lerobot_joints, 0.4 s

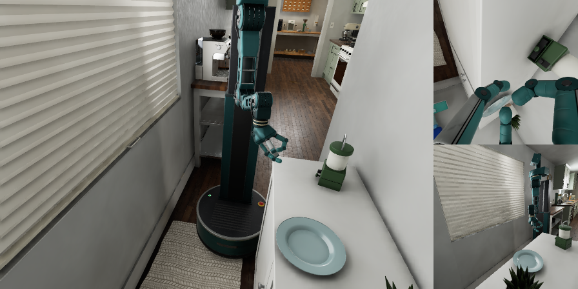R joints -19 -1 115 1 -108 -46, 409 189 965, 34 62 -71, 25 67 70, 9, tips 0 0 153, 17 10 112, -17 10 112. Torso joints 811. Camera 1219 80 1482, -85 -15 -51, -20 98 3
{"j1.pos": -19.1, "j2.pos": -0.6, "j3.pos": 114.7, "j4.pos": 0.6, "j5.pos": -108.1, "j6.pos": -46.1, "grip.pos": 6, "thumb_x.pos": 0.0, "thumb_y.pos": -0.2, "thumb_z.pos": 152.7, "index_x.pos": 16.8, "index_y.pos": 9.7, "index_z.pos": 112.4, "middle_x.pos": -16.8, "middle_y.pos": 9.7, "middle_z.pos": 112.4, "t1.pos": 811.1}

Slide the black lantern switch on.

{"j1.pos": -34.4, "j2.pos": 2.7, "j3.pos": 110.5, "j4.pos": -5.1, "j5.pos": -104.3, "j6.pos": -46.3, "grip.pos": 6, "thumb_x.pos": 0.0, "thumb_y.pos": -0.8, "thumb_z.pos": 152.9, "index_x.pos": 17.0, "index_y.pos": 9.7, "index_z.pos": 113.1, "middle_x.pos": -17.0, "middle_y.pos": 9.7, "middle_z.pos": 113.1, "t1.pos": 811.0}
